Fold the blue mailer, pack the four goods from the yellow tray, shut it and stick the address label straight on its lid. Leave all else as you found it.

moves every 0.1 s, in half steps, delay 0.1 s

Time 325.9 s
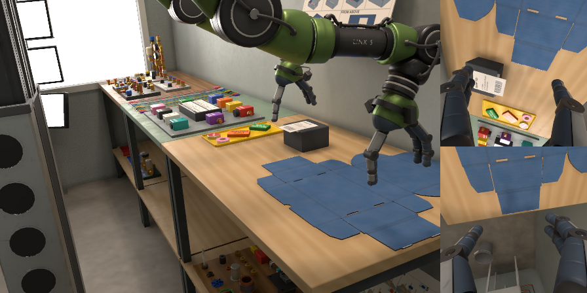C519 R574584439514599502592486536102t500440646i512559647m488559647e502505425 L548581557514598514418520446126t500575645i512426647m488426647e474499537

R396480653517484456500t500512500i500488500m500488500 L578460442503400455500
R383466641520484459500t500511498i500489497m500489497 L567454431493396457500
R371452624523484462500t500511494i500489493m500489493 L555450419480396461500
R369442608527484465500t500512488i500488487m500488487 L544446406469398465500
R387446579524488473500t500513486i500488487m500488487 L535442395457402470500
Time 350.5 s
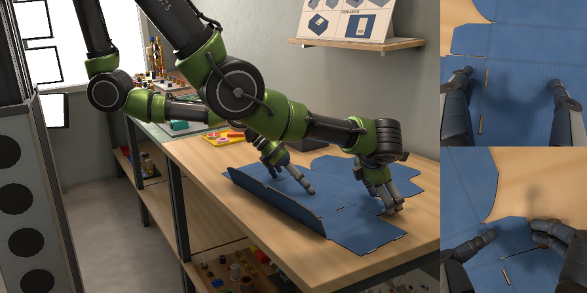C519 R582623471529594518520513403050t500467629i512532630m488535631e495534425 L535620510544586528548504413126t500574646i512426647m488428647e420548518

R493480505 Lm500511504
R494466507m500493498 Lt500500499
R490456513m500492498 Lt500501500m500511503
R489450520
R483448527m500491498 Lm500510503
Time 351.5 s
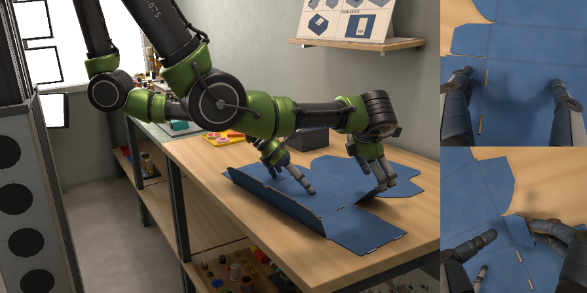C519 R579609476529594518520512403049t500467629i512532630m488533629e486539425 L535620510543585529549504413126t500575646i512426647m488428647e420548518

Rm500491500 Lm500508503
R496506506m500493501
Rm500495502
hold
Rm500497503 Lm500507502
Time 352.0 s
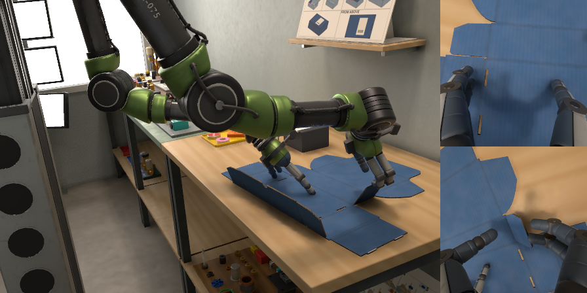C519 R578608477528594518520512403046t500467629i512532630m488528628e486539426 L535620510543585529549505413126t500575645i512426647m488427647e420548518

R498508505503502501500m500498503 Lt500501501
R500508500505504502500m500498503
R504508494508508503500m500499503
R513510484512512504500m500498503 Lm500506502
R519514473518516506500 L487528499
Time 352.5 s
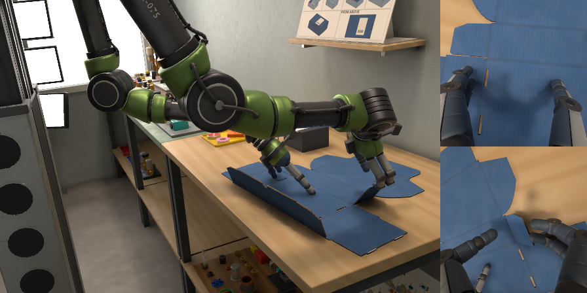C519 R579608476528594519517515403048t500467629i512532630m488531631e486539425 L535620510543585529549504413126t500576646i512426647m488428647e420548518

R523532462525518507500m500498501 Lm500505502
R528550456529516508500 Lt500499500
R523562462525510507500m500502499 Lm500505502
R515562474519506505500
R502546495510502503500 Lt500499500m500505502
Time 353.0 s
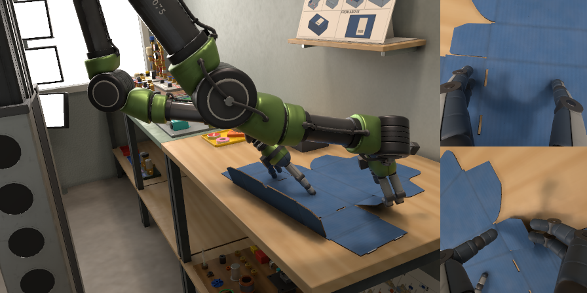C519 R583616469526592531508530405047t500467629i512532630m488530632e491537422 L535620510543585529549504413126t500575646i512426647m488427647e420548518

R492526512 Lm500505502
R484512530500496500500m500501499 Lm500505502
R480502541496492500500
R481496542490484497500
R483488537487474495500 Lm500504502
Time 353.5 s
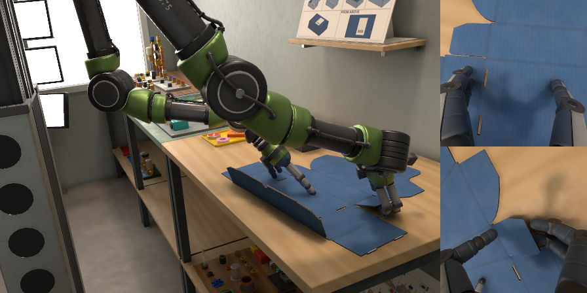C519 R582621473524591533509532406048t500467629i512532630m488532631e495534423 L535620510543585529549504413126t500575645i512426647m488427647e420548518

R485480532482464492500
R485472528478456489500
R484468528475450486500
R479470528475450486500
R480478530478460489500
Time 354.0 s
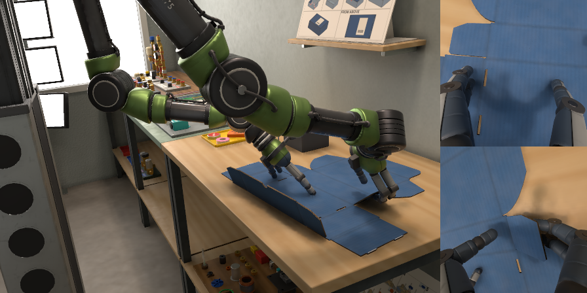C519 R579617479523594527535518408048t500467629i512533630m488532630e496534427 L535620510543585528549504413126t500575645i512426647m488426647e420548518

R482490529484472492500i500499500
R487498527
R489504522495492498500
Ri500498500
R497504508
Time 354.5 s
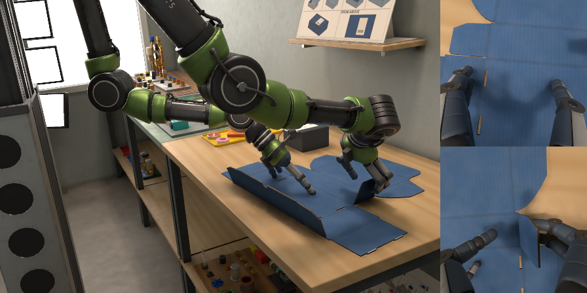C519 R576615484523595522550508414049t500467629i512533631m488532630e495533430 L535620510543585529549504413126t500575645i512426647m488426647e420548518

hold
Ri500498500 Lm500503501
hold
hold
Ri500498500
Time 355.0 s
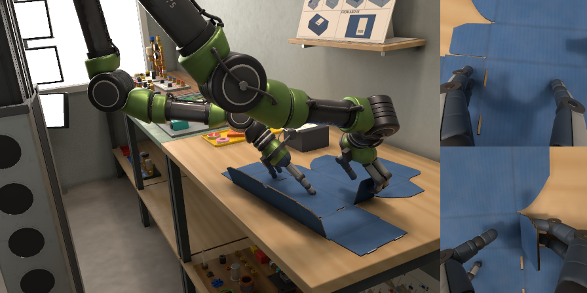C519 R576615484523595522550508414048t500467629i512532631m488532630e496533431 L535620510543585528549504413126t500575645i512426647m488426647e420548518

Rt500504500i500499500m500496500
Rt500505500m500495500
Rt500505500
Rt500505500m500501500
Rt500505500
Rt500505500
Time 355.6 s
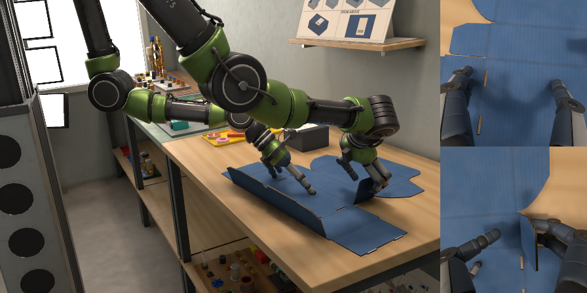C519 R576615484523595522550508414041t500473629i512532631m488530631e496533431 L535620510543585528549504413126t500575645i512426647m488426647e420548518

Rt500505500
Rt500505500
Rt500505500
Rt500505500 Lt500500501
Rt500505500
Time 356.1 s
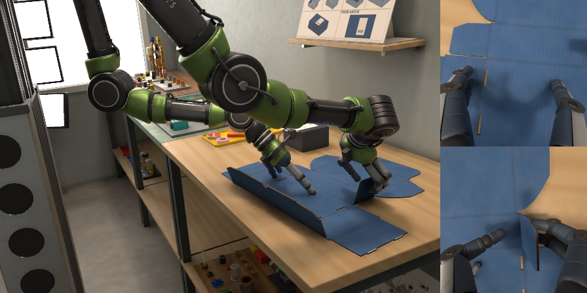C519 R576615484523595522550508414034t500481629i512532631m488531631e496533431 L535620510543585528549504413126t500575645i512426647m488426647e420548518

Rt500505500
Rt500505500
Rt500505500
Rt500505500 Lm500502501
Rt500505500 Lt500500499
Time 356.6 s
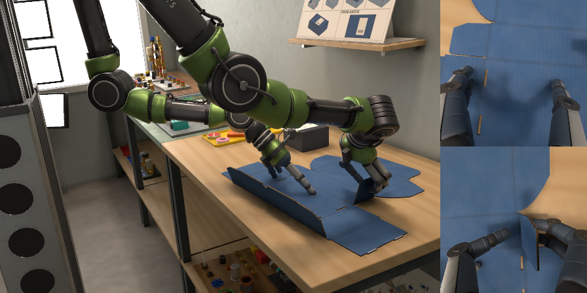C519 R576615484523595522550508414027t500488629i512532631m488531631e496533431 L535620510544585528549504413126t500575646i512426647m488426647e420548518

Rt500505500 Lt500499499
Rt500505500
Rt500502498i500497499m500497499
Rt500505495i500493498m500493498
Rt500508492i500489497m500489497
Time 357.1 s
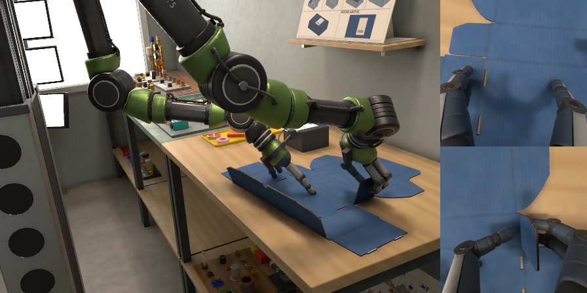C519 R576615484523595522550508414020t500494628i512531630m488530630e496533431 L536620510543585529549504413126t500575645i512426647m488426647e420548518

Rt500509493i500490497m500490497
Rt500508495i500490497m500490497 Lm500503502
Rt500506499i500492498m500492498
Rt500505500i500494499m500493498 Lt500499501
Rt500505500i500494499
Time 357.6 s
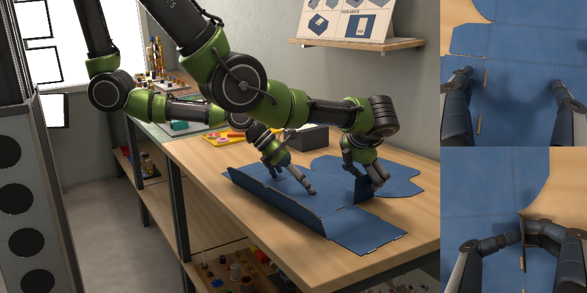C519 R576615484523595522550508414000t500504622i512520628m488520628e496533431 L536620510543585529549504413126t500575645i512426647m488426647e420548518

Rt500506498i500493498m500492498 Lm500503501
hold
Rt500506497i500491497m500491497
Rm500490497
Rm500490496 Lt500499501m500503501
Rt500506496
hold
Lm500503501
R496498502502500499500
R494494500503500497500
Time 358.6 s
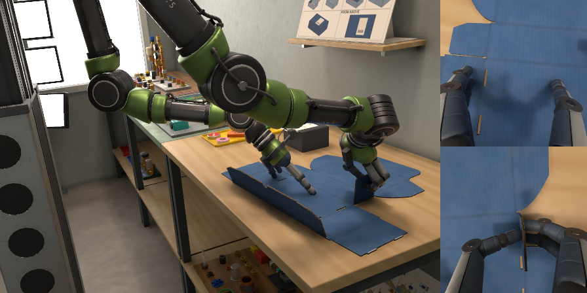C519 R576615484523595522550508414000t500505624i512520629m488520629e495533430 L535620510544585528549504413126t500575646i512426647m488426647e420548518

R488490496504500494500 Lm500503501
R484484492505500491500
R478482488507500491500
R472482485508500488500 Lt500499500
R468486485507500486500
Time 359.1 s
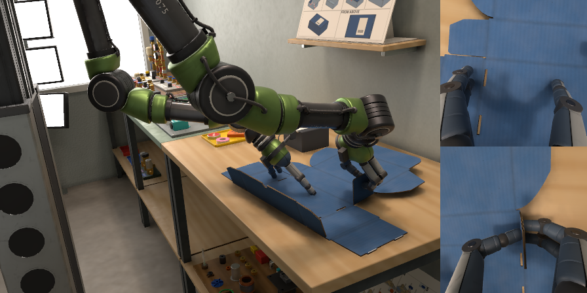C519 R574613483527593525550508414000t500505624i512520629m488520630e490537428 L535620510543586528549504413126t500575646i512426647m488426646e420548518

R463488483508498484500t500507494
R458492483510500483500
R456494483511500480500
R456502481510500483500 Lm500505502
R456506481510500483500
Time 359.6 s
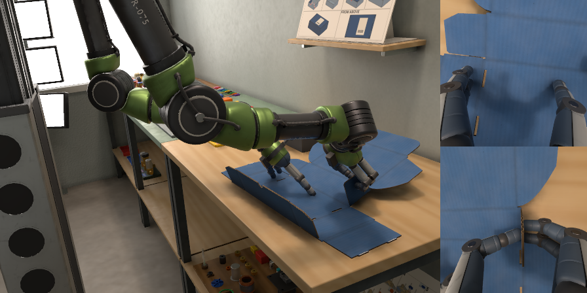C519 R568611480538587530551507415000t500505625i512520629m488520630e477543423 L535620510543586528548504413126t500578644i512426647m488424645e420548518

R456512481509500485500 Lt500495502m500507503
R456518481509500485500 Lm500508503
R454524482508502488500t500508493i500490497 Lt500493503m500509504
R454530482508502493500 Lm500510504
R456534488509506496500t500506496i500490497m500490496 Lt500492503m500511504
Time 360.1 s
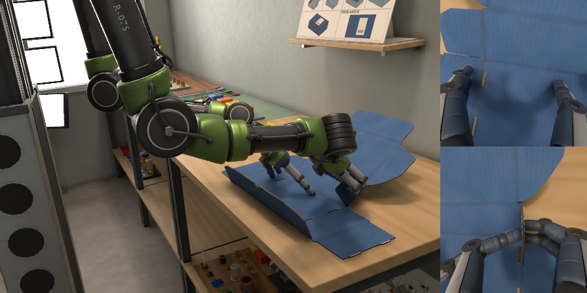C519 R561611476548580535552506415000t500505624i512521629m488520630e463547419 L535621509543586528548504413126t500578644i512426647m488422645e420548518

R460536493512510502500 Lt500491504m500512505
R466532501514518507500
R474524511519526514500 Lt500490504m500513505
R481520523524538522500 Lt500490504m500514505
R488516533532550530500 Lt500489504m500515505
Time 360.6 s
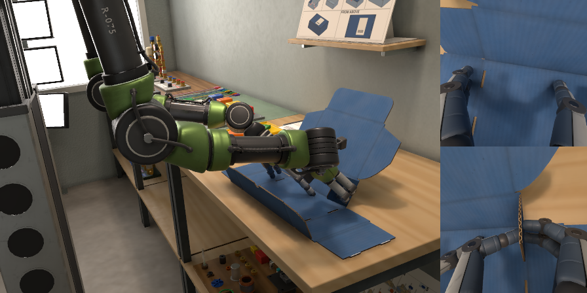C519 R556614475551578536543514411000t500505624i512521629m488522630e457547417 L535620509543586528549504413126t500578644i512426647m488422645e420548518

R494514539539562536500 Lt500489505m500516505
R498512542544568538500 Lt500488505
R503512538540564535500t500510492 Lm500517506
R504510531536554529500t500513488i500492497 Lt500487505m500518506
R502510521527538519500 Lt500486505m500519506
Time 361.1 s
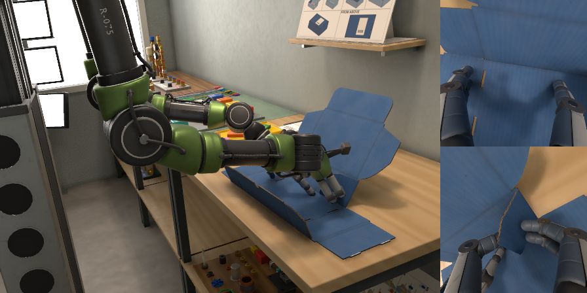C519 R557614482548580534501539408008t500497631i512519628m488525630e454548417 L535620509543586528549504413126t500578644i512426647m488422645e420548518

R502510514521522509500t500517485i500495500m500485497
R500516511514510498500 Lm500521507
R501520508512502493500t500517484i500497502m500487499 Lt500487505m500522507
R500524506511500489500 Lt500487505m500523507
R502524504511500491500 Lm500524508
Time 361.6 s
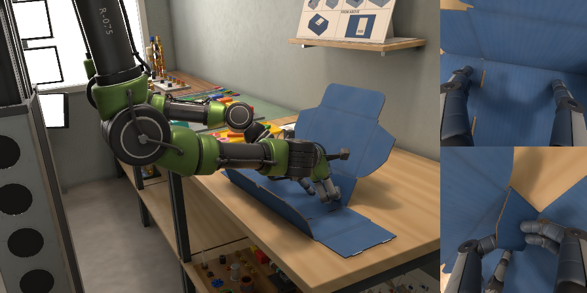C519 R556616484551579535489546412007t500497631i512518625m488524628e454548417 L535620510544586528550503413126t500576645i512426647m488422645e420548518

R503522503510500494500t500517483i500497505m500488500 Lt500487505m500524508
Rt500515488i500494503m500487498 Lt500487505m500525508
Lm500525507
Lt500487504m500526507
hold
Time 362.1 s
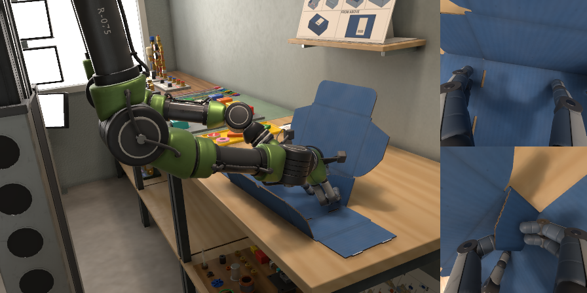C519 R556617484554576536491548413006t500496630i512517623m488522627e453548417 L534620510544586528550503413126t500575646i512426647m488423646e420548518

Lm500527507
hold
R502516504 Lm500527507
R502518504 Lm500528507
R499520503 Lt500488504
R496522502 Lm500529507
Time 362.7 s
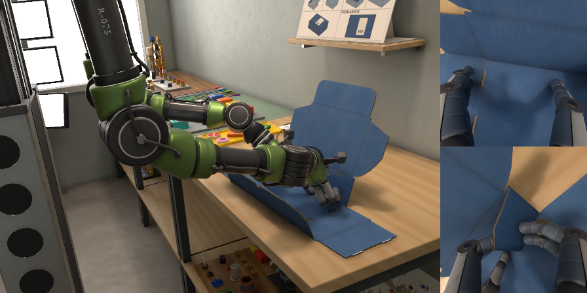C519 R556617483554576536491548413005t500496631i512516623m488521627e453548417 L534620510543586528550503413126t500574646i512426647m488424646e420548518

R494524500
R491526499 Lt500489504
R489528500505496502500 Lm500529506
R489526500 Lm500530506
R489524500
